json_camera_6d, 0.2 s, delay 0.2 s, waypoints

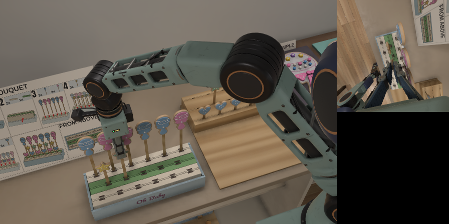R -135 108 1058, 4 64 77, -32 -72 62, 7. Base. Camera 1095, -3 -65 -76
{"arm": {"position": [-0.135, 0.108, 1.058], "rotation": [-0.946, 0.270, -0.180, -0.322, -0.720, 0.615], "gripper": 0.007}, "base": [0.000, 0.000, 0.000]}

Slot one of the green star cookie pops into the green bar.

{"arm": {"position": [-0.136, 0.109, 1.062], "rotation": [-0.946, 0.270, -0.180, -0.322, -0.717, 0.619], "gripper": 0.005}, "base": [0.000, 0.000, 0.000]}
